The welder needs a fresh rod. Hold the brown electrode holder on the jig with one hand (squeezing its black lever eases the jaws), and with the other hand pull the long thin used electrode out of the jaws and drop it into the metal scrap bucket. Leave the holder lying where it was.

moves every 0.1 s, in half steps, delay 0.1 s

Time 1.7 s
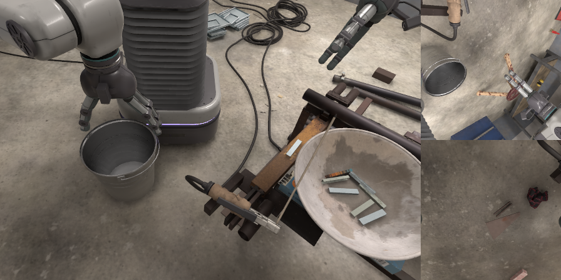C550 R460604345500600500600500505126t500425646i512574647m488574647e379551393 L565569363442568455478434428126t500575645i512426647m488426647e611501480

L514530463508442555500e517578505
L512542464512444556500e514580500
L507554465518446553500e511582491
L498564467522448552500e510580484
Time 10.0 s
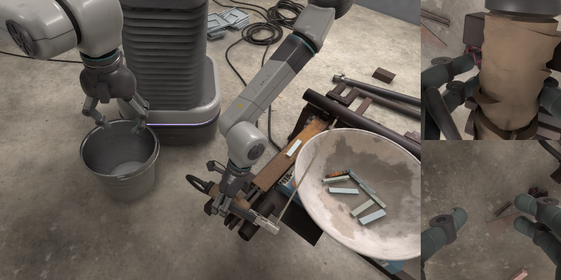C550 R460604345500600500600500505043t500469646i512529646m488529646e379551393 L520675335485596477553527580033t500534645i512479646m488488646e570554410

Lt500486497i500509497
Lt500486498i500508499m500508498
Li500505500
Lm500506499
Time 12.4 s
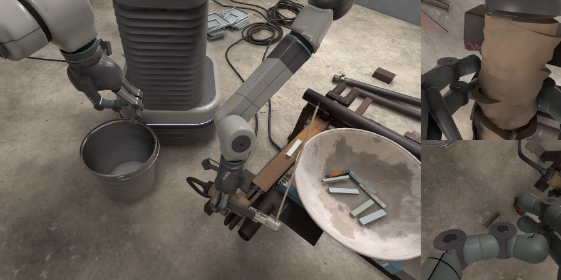C550 R457602353520597510598480498000t500527601i512533646m488533646e368557400 L520672335501594467556527578028t500533645i512483645m488490645e570555410

R489504534521508467500t500500502 L506482506487482482500e486506495
R491506533521508467500t500501502 L510486507494476492500
R493508533521508470500t500501502 L514488508496472501500
R495510531521508470500t500501502 L511490511493470507500
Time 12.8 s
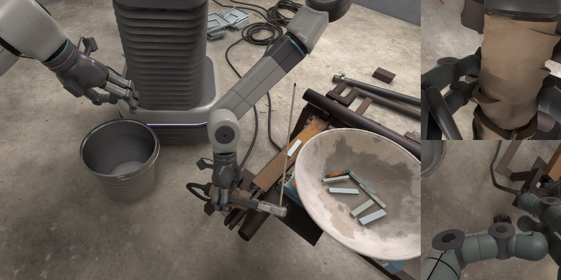C550 R456604359541589521591460489000t500527603i512533646m488533646e361563406 L523671336513592463547528584028t500533645i512483645m488491645e569556410

R496512530521508470500t500500502 L513490513492472509500
R496514527522508471500 L510484513489474511500
R496514527524506470500 L509482511486474512500
R496514527522506471500 L507486513486474512500
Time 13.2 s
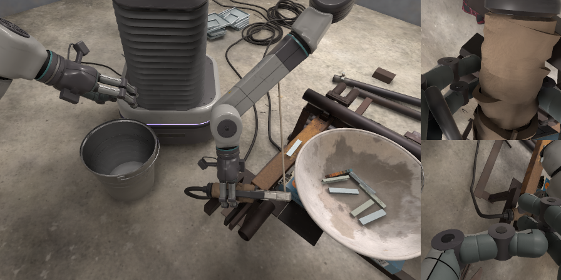C550 R455607366563570533578442474000t500528605i512533646m488533646e355572417 L525669338515589457524539589028t500533645i512484645m488491645e575559415

R499516527524506470500 L509488511486472512500e509514514
R500516525524506470500 L507488513487472510500e503514511
R502518527524504470500 L504488513487472507500e499516510
R503516525522504471500 L503490514490470504500e494518506
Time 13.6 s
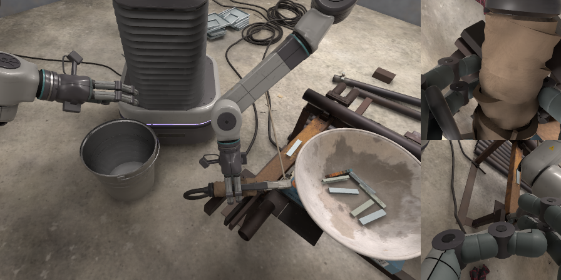C550 R456610372578547541562432460000t500528605i512533646m488533646e355580425 L527668341519586452502549587028t500533645i512484645m488491645e577562419

R503516525525504471500 L503492514494470503500t500485496i500503500m500505499e487518499
R503518525525504471500 L502494516497468503500e482516496
R505518527525502471500 L500492511501466501500e477514492
R505516527525502471500 L500492511506468500500e474514489
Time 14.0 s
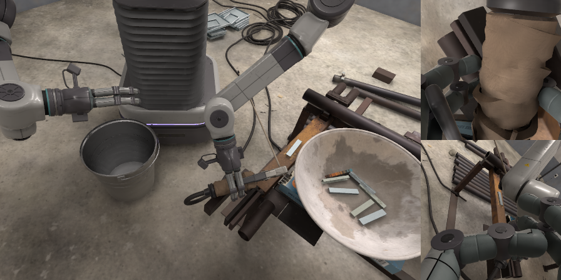C550 R457614376586525544547429448000t500528605i512533646m488533646e358586430 L528668343528584454484551585029t500533645i512484645m488491645e576564419

R506518525525500471500 L499496513507468498500e471514486
R507518524524500473500 L497494511508468500500e469510486
R507520527525500471500 L496494510510468501500e469510486
R507518527525500471500 L496494510511470503500e469510486
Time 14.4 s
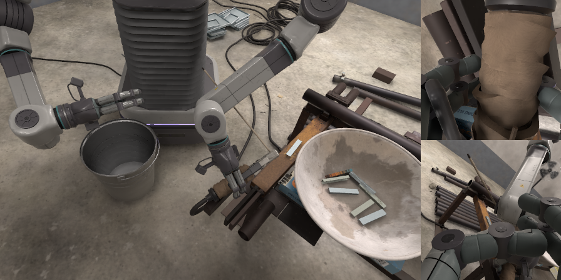C550 R458617381589497546532432434000t500528605i512533646m488533646e364593436 L528668346538586467465547581028t500533645i512484645m488491645e571567417

R510518527524498473500 L495496511514470503500e469510486
R513516527524498473500 L495496511514470503500e466510486
R515518528525498471500 L493498510513470504500e464510488
R515516525524496473500 L493498510511470503500e466510489
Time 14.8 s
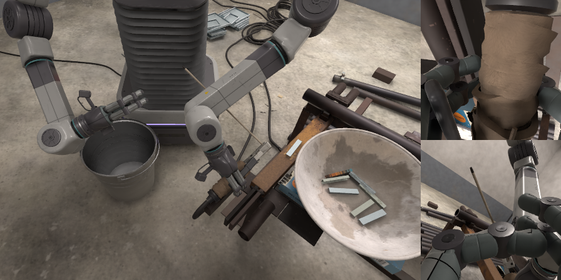C550 R460621387585469544518440422000t500528605i512533646m488533646e374599440 L528668348543589484447539576028t500532645i512484645m488490645e565568415

R519516527524496473500 L490498510510470504500e466512489
R520516528524496473500 L490500510510468504500e467512491
R522510527521494473500 L492500509509470503500e467510491
R524508524519494474500 L492498506504474501500e470510493
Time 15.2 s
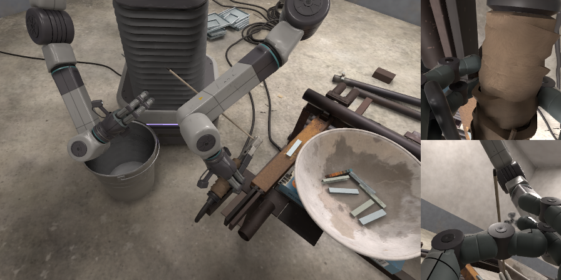C550 R464625392574445538509452413000t500528605i512533646m488533646e387603442 L526668350543590501431532564028t500532644i512484645m488490646e560570413

R523502519517496480500 L492498506503476500500e474508495
R519498515511498486500 L494498506501482501500e477506495
R511496511507498490500 L496496504501488501500e483506497
R506494506
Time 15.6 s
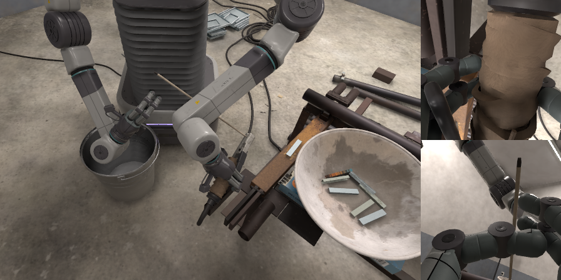C550 R468626396564431533506461408000t500528605i512533646m488533646e399605442 L525669352541591508422531554028t500532644i512484645m488490646e557571412

hold
L501498501
hold
R499490496501498499500
R500478483506496494500e504492476
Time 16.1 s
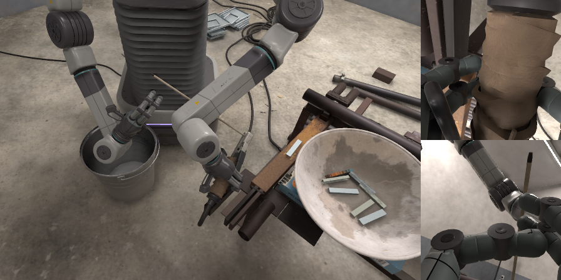C550 R469626396563430533506462408000t500528605i512533646m488533646e401605442 L525668352541591509421531553028t500532644i512484645m488490646e556571412

R505468480507496493500e498492473
R513460490507496493500
R520456503506496494500
R523460511504496496500
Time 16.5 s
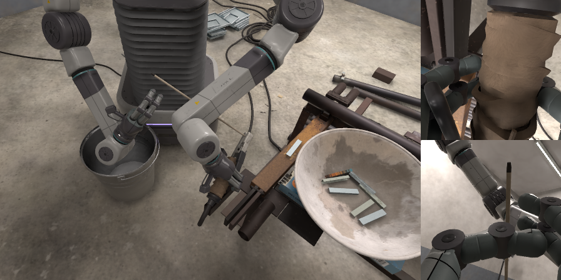C550 R470620392559425531507466406000t500528605i512533646m488533646e400604440 L525668352541591509421531553028t500532644i512484645m488490646e556571412

R523462514503498497500
R520466517
R517472517
R513478513
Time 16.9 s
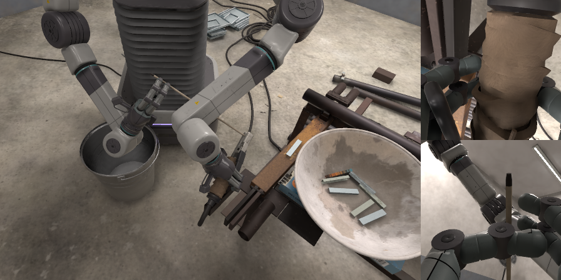C550 R475612395557424531508468406000t500528605i512533646m488533646e397605444 L524668352541591509421531553028t500532644i512484645m488490646e556571412

R509486508
hold
R500496503
hold
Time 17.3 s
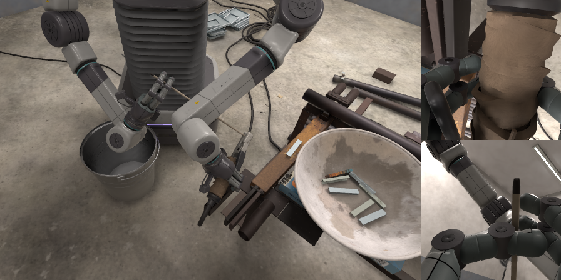C550 R477610397557424531508468406000t500528605i512533646m488533646e396606445 L524668352541591509421531553028t500532644i512484645m488490646e556571412

R499496501
Ri500488501m500488501
Ri500480495m500480495
Ri500480495m500480495
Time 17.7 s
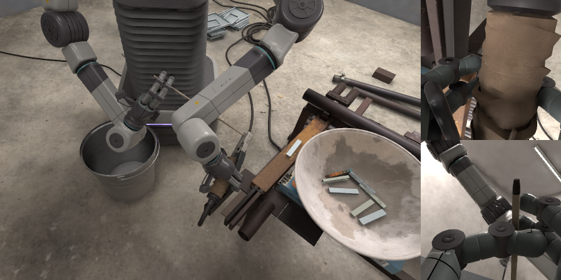C550 R477610397557424531508468406000t500528605i512528647m488528647e396606445 L524668352541591509421531553028t500532644i512484645m488490646e556571412

Ri500480493m500480493
Ri500481491m500481491
Ri500482491m500482491
Ri500483490m500482490
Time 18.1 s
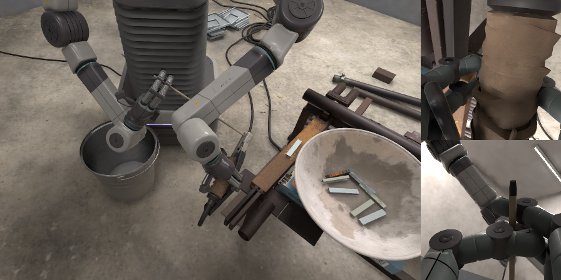C550 R477610397557424531508468406000t500526606i512507639m488507640e396606445 L524668352541591509421531553028t500532644i512484645m488490646e556571412

Ri500483489m500483489
Rt500503499i500484488m500484488
Rt500505494i500484488m500484488
Rt500505488m500484488
Rt500506487
Rt500507485
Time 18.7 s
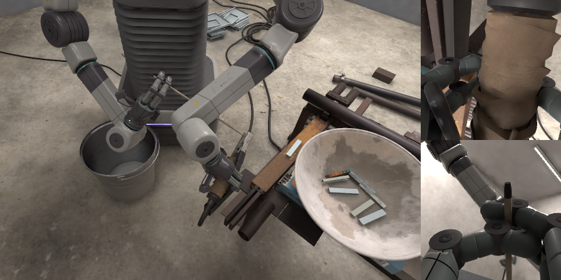C550 R477609397557424531508468406000t500524603i512499633m488499633e396606445 L524668352542590509421531553028t500532644i512484645m488490646e556571412

Rt500507484m501487491 Lt500477492i500509497m500513495
Rt500508483i499487491m501487491 Lt500471488i500514495m500518492
Lt500470488
Rt500501505 Li500509497m500513495
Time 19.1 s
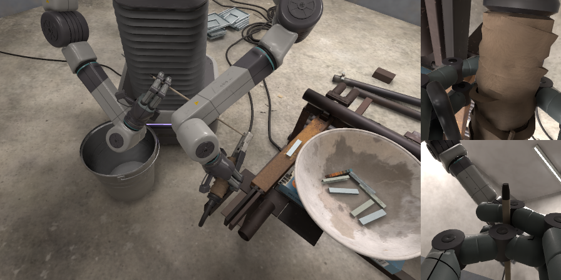C550 R477610397557424531508468406000t500527598i512496631m488497632e396606445 L525669352542590509421531553018t500527643i512490643m488495643e556571412

Rt500500508 Li500505499m500510497
Rt500499510i500489492m500489492
Rt500498508i500488490m500487490
Rt500497506
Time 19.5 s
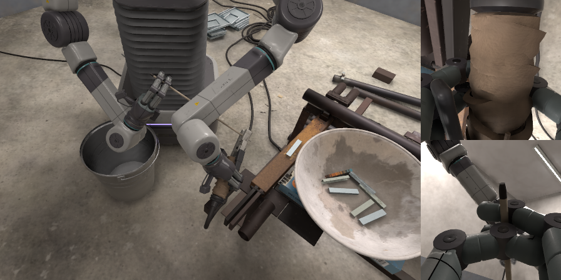C550 R477610397557424531508468406000t500526599i512497632m488498633e396606445 L525669352542590510421531553012t500523642i512491643m488496643e556571412

Rt500496505 Lt500480491
hold
R497494503
R492492503
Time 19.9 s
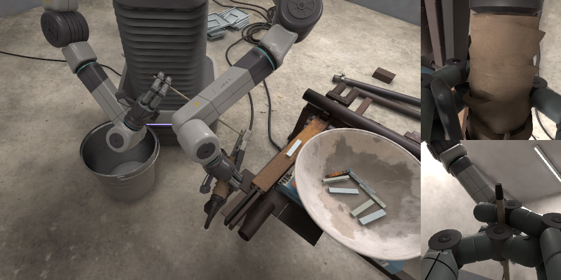C550 R477609397557424531508468406000t500523598i512494630m488495631e396606446 L525669352542590510421531553012t500523642i512491643m488496643e556571412

R485488504
R477482506
R470478508
R465474508
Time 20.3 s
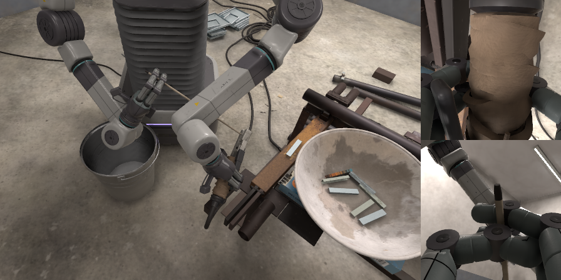C550 R473607397557424531508468406000t500523597i512493630m488494631e392606447 L525669352542590510421531553012t500523642i512491643m488496643e556571412

R465472508
R465470508
R470474508
R483486506
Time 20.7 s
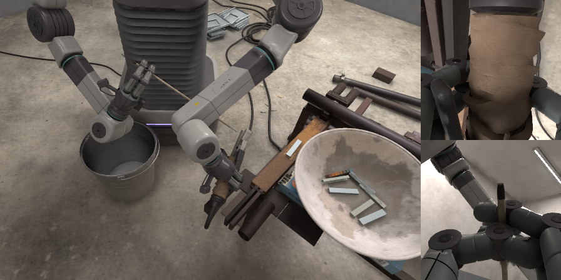C550 R466602399557424531508468406000t500523597i512495631m488495631e383606451 L525669352542590510421531553012t500523642i512491643m488496643e556571412

hold
hold
hold
R480490506501500501500 L501494499499508501500
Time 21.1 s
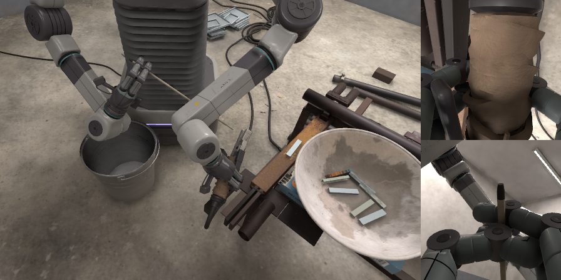C550 R465601399557424531508468406000t500523598i512494630m488494630e381605452 L525669352542590510421531553012t500523642i512491643m488496643e556571412

R456484513501502504500 L506492497500518503500
R437480519503504508500 L507492496501526504500
R425474522503504511500 L508492494502532507500
R421472524506504514500 L508492494500534508500e521488501
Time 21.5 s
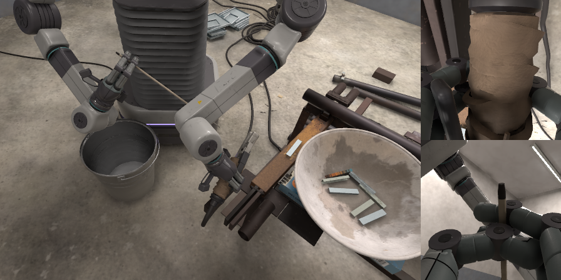C550 R454598402561426528507470405000t500523597i512495631m488495631e372604457 L526669351541591505429528565012t500523642i512491643m488496643e558571413

R420468525506506517500 L510492493500534508500e521486501
R424466527506508520500 L506490491499532507500e518490501
R428466525509508522500 L506492491500532506500e518492504
R441470521510508524500 L504492490500534508500e518492504
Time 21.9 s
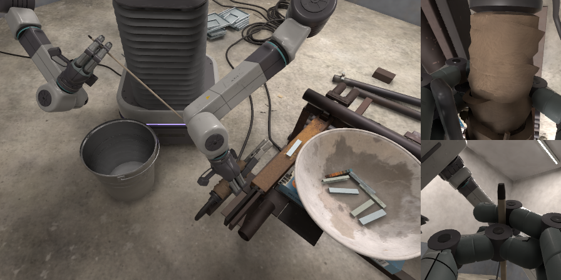C550 R438591407573435521507476403000t500523597i512494630m488494631e351594468 L528669349537593496447525581012t500523642i512491643m488496643e563568413

R454476516509508525500 L504490490500534508500e518490504
R463484515510510527500 L503492491499532507500e517490503
R473492510510510527500 L503494491497532509500e516494501
R483502506509508525500 L501494490497532509500e514496503
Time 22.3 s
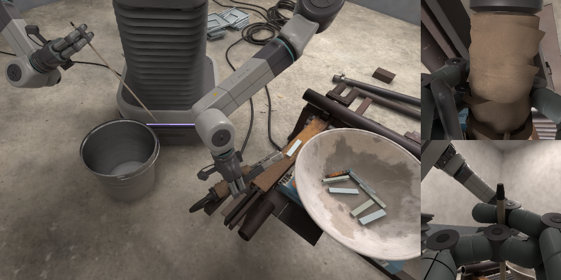C550 R428588410586450511504485401000t500523597i512494630m488494630e334577476 L528669346531594488469522593012t500523642i512491643m488496643e568565414

R490510504509508525500 L500494489499532507500e509494503
R496522501510510527500 L497496489500534506500e506494500
R501532499510510527500 L497496489500532506500e504494499
R506546497507510527500 L498498490500532506500e504496499
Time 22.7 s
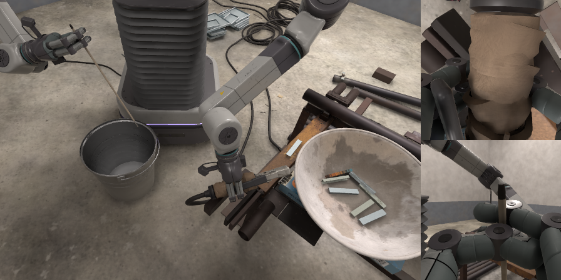C550 R427594410595470500499494400000t500523597i512494631m488494631e325563478 L528669343522595480496521598012t500523642i512491643m488496643e571563415

R511558494507510527500 L497498489499534507500e504496499
R514568494509508525500 L493498490499534504500e500498497
R515576493509506522500 L493500490500534503500e496500496
R514578494507506518500 L491500489500534503500e494500494
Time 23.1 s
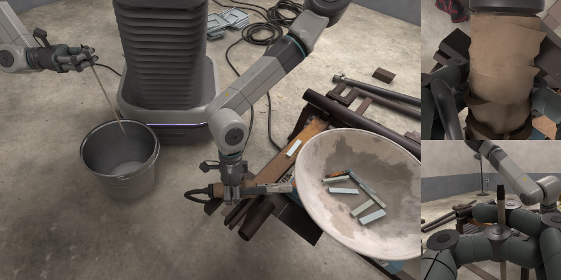C550 R429609408599488493493499400000t500523597i512494630m488494630e326565478 L526671340514596475521521595012t500523642i512491643m488496643e572562415

R514578494504506515500 L491500489500534503500e493498493
R513578496503504514500 L490498490500532503500e491500489
R510580496503504511500 L489498492500534503500e490500487
R501582499 L487500493501534504500e489498489
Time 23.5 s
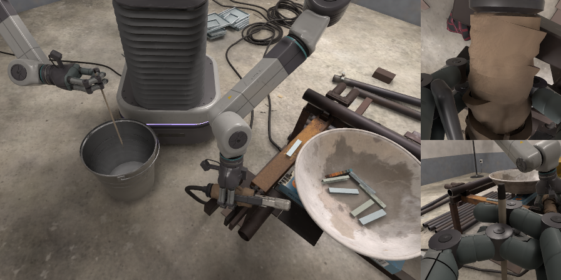C550 R432628406599498489489502401000t500523597i512495631m488495631e331574478 L524672337506596473545521587012t500523642i512491643m488496643e572561414

R494578503500500503500 L489498492503530506500e487496487
R493580504 L493502496509522514500
R496580504 L496508499514512522500
R499574501 L500506500517504525500
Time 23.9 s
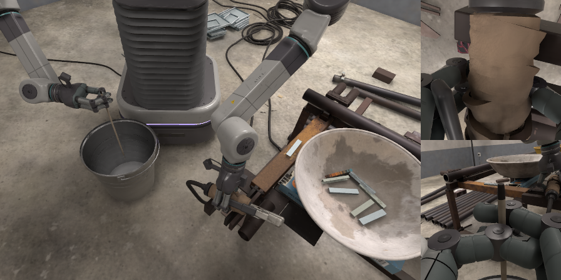C550 R431644406599499489489502401000t500523597i512494630m488494631e337581477 L522674336495597477557522579011t500522642i512491643m488496643e571560413

R500562500 L499506501514502522500
R501548501 L499504501510500518500
R501532501 L499500504509500514500
R501514501
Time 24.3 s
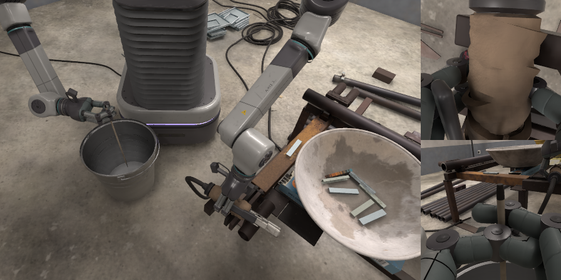C550 R431658407599499489489502401000t500523597i512494630m488494631e346590473 L521676336478597487554523581011t500522641i512492642m488496643e570562413

L500498503
R499498501
R499498501
Rt500503503i500492494m500492494 L500502503501500499500t500486495i500504499m500507498
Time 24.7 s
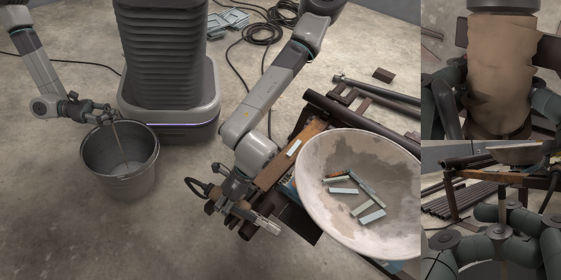C550 R431659407599499489489502401000t500523597i512494630m488495631e346590473 L521676336478597488554523581010t500521641i512492642m488496643e569562413

Rt500501501i500497498m500497498 Lt500495499i500501500m500502500
Rt500499500i500500501m500500501 L501500504t500501500i500499500m500499500
Rt500498500i500501500m500501500 L501500504t500501500i500499500m500499500
Rt500498501i500501500m500501500 Lt500499499i500500499m500500499
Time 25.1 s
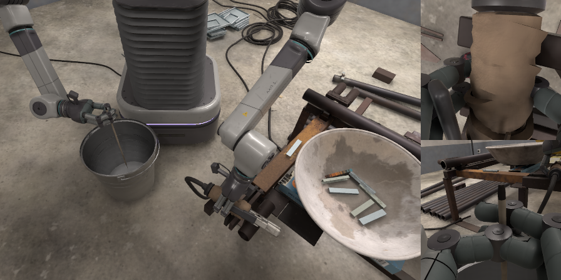C550 R431659407599499489489502401000t500523597i512496632m488496632e346590473 L521676336478597488555522581019t500526642i512488643m488492644e569562413

Rt500498501i500502499m500502499 Lt500497499i500501499m500501499
Rt500490518i500512506m500512506 Lt500501500i500496501m500495500
Rt500472539i500528512m500528512 Lt500509502i500483503m500480502
Rt500448546i500537511m500539512 Lt500518503i500474503m500470502
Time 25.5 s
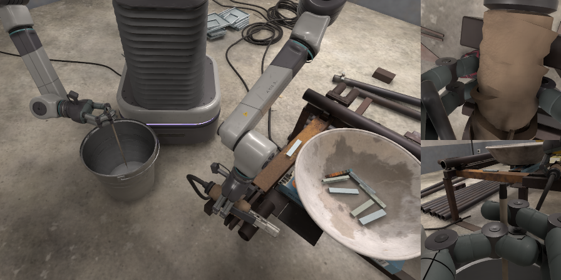C550 R431659407599499489489502401000t500514613i512508638m488508638e346590473 L520675335478597488554522581036t500533643i512477645m488483645e569562413

Rt500434532i500537508m500540508 Lt500526502i500469501m500462500
Rt500455514i500531503m500529503 Lt500522501i500467498m500468499
Rt500473503i500522502m500520501 Lt500517500i500467495m500480500
Rt500486500i500518501m500515500 Lt500516500i500479497m500486501
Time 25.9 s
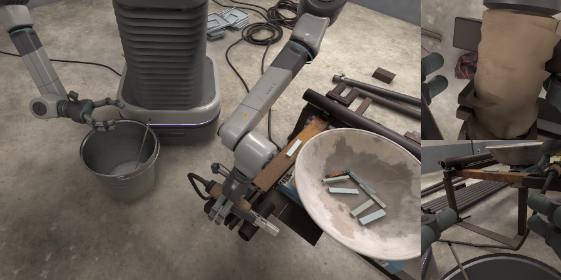C550 R431659407599499489489502401077t500454646i512548646m488548647e346590473 L521677336478597488555522581100t500559646i512439645m488445646e569562413

Rt500486500i500516500m500516500 Lt500514501i500491501m500487501
Rt500484500i500517500m500517500 Li500496503m500486501
Rt500483500m500517500 Lt500506500i500497503m500489500
Rt500484500i500511500 Lt500503499
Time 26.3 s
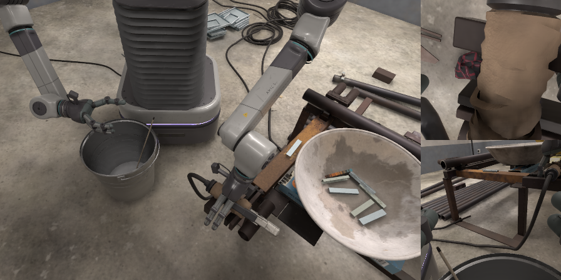C550 R431659407599499489489502401111t500438646i512566647m488565647e346590473 L521677336478597488555522581126t500573646i512427646m488430647e569562413

hold
Rt500495499
hold
hold
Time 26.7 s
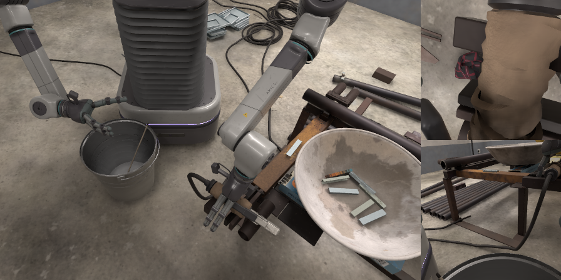C550 R431659407599499489489502401126t500425646i512574647m488574647e346590473 L521677336478597488555522581126t500575645i512426647m488426647e569562413

hold
L500494503
hold
L501494501
hold
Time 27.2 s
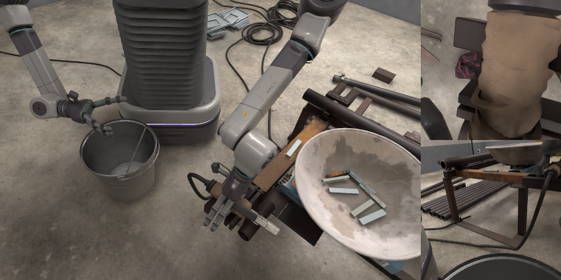C550 R431659407599499489489502401126t500425645i512574647m488574647e346590473 L521676336478597488555522581126t500575645i512426647m488426647e569562413

L499494501
L499494501
hold
L500494503
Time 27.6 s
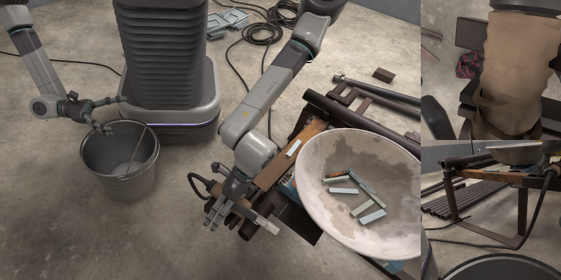C550 R431659407599499489489502401126t500425645i512574647m488574647e346590473 L521676336478597488555522581126t500575645i512426647m488426647e569562413

R499496501 L500492503
R489490503 L501486504
R476482505 L503478506
R463474503 L504470507
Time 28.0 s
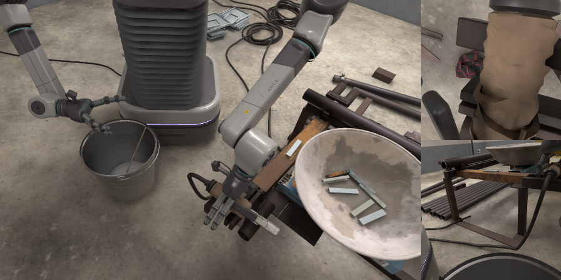C550 R429658407599499489489502401126t500425645i512574647m488574647e345589474 L521674337478597488554522581126t500575645i512426647m488426647e570561413

R458468503 L504464507
R459462505 L503456506e517476497
R466456506 L501450504
R470452505 L503444506
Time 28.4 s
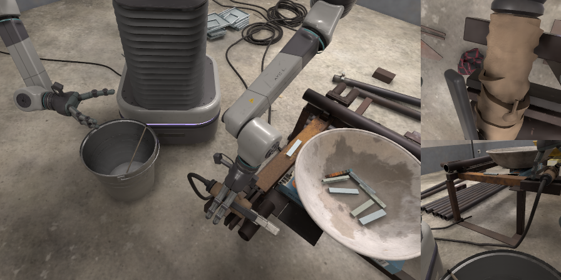C550 R420649408599500489489502401126t500425645i512574647m488574647e337581476 L522665338478597488555522581126t500575645i512426647m488426647e577555414

R473448505e473466510 L504440507
R476448505 L506436508
R477448503 L504432510
R482446502 L506428511e523466508
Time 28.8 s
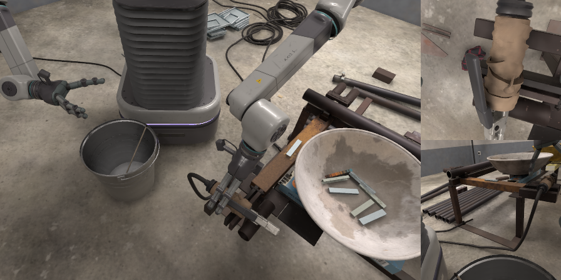C550 R415640408599500489489502401126t500425645i512574647m488574647e332575478 L523653339478597488555522581126t500575645i512426647m488426647e582550416

R490444502 L506426508e521464507
R493442502 L504420507e520466508
R494444503 L502422507e517470508
R496446501 L501426504e514472505
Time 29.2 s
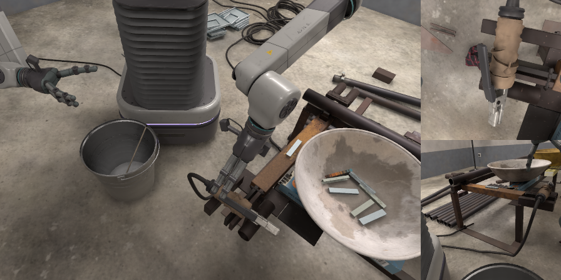C550 R412628409599500489489502401126t500425645i512574647m488574647e326565478 L523637341478597488555522581126t500575645i512426647m488426647e588542419

R497454503 L503434503
R497464503 L503448503
R496472501 L503460503
R497484503 L500478503
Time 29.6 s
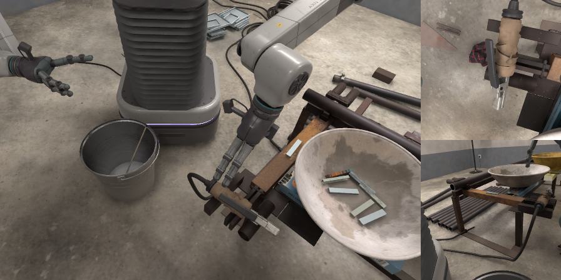C550 R411619409599500489489502401126t500425645i512574647m488574647e321554477 L524624341478597488555522581126t500575645i512426647m488426647e592536422

hold
R501496501
hold
hold
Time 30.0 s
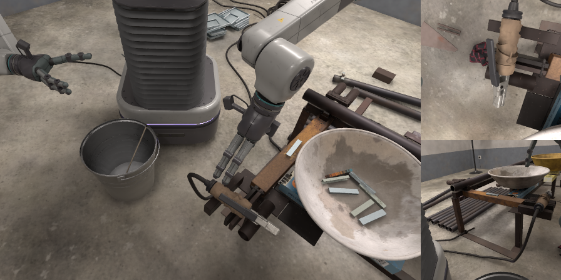C550 R411619409599499489489502401126t500425645i512574647m488574647e320554477 L524623341478597488555522581126t500575645i512426647m488426647e592535422

hold
hold
hold
hold
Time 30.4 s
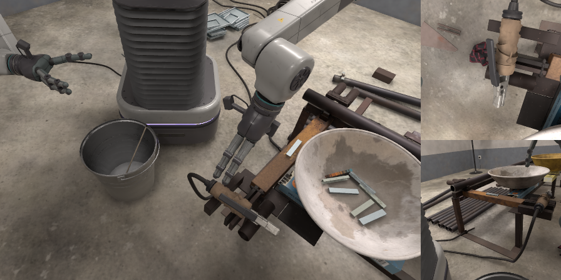C550 R411619409599499489489502401126t500425645i512574647m488574647e321554477 L524623341478597488555522581126t500575645i512426647m488426647e592535422

hold
hold
hold
hold
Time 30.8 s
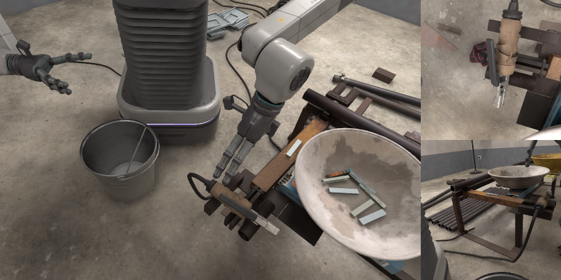C550 R411619409599499489489502401126t500425645i512574647m488574647e321554477 L524623341478597488555522581126t500575645i512426647m488426647e592535422

done
